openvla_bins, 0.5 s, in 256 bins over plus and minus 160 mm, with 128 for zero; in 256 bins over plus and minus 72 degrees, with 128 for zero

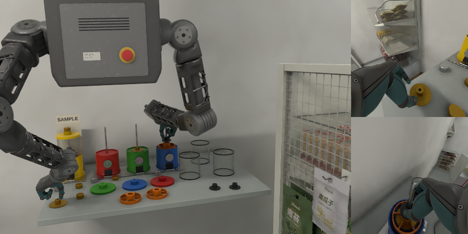R -46 106 1649, -15 83 53, 89 -13 45, 8, tips 16 30 124, 16 59 125, 7 45 62, -10 43 55. L -483 316 1242, 5 82 57, 100 -3 -5, 23, tips 16 -20 124, 15 -73 125, 7 -44 74, -10 -40 66. Base. Camera 572, -3 -98 -19

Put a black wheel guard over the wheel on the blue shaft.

128 133 129 128 128 128 47 127 115 130 127 143 130 128 128 130 128 127 130 128 128 128 128 128 128 62 128 128 128 128 128 128 128 128 128 128 128 128 128 128 128
